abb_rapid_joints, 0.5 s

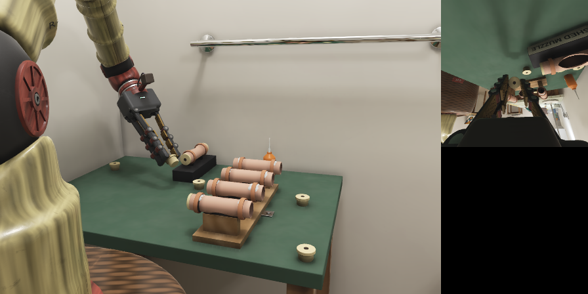R joints -4 51 13 62 -26 89 -31, 653 -80 90, -49 -48 -73, 70 -72 1, 28. Torso joints 152. Camera -233 -183 336, 97 -3 -26, -4 -100 -2
MoveAbsJ [-3.9,51.0,12.8,61.8,-26.3,89.4,-31.3], vmax, fine, tool0;
g_MoveTo 27.7;
Set_torso [152.3];

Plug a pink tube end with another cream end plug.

MoveAbsJ [-11.4,45.8,23.8,79.9,-48.8,92.0,-23.0], vmax, fine, tool0;
g_MoveTo 19.8;
